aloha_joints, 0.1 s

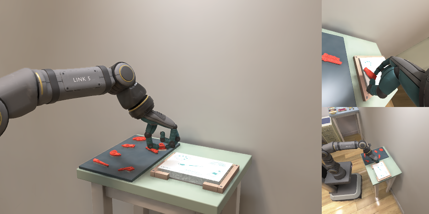R joints 2 -1 6 93 -27 61 49, 494 -30 55, 0 1 -100, 79 -61 -1, 8, tips 14 24 91, 15 52 92, 5 38 53. Torso joints 242. Base. Camera -47 -595 378, 66 70 -26, 73 -69 -1
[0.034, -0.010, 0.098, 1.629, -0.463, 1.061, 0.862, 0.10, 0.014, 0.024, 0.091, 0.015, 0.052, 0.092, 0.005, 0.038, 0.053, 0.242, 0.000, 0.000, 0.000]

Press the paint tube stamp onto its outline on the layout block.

[0.056, 0.153, 0.056, 1.437, -0.592, 1.253, 1.168, 0.00, 0.015, 0.030, 0.088, 0.016, 0.044, 0.089, 0.005, 0.038, 0.053, 0.242, 0.000, 0.000, 0.000]
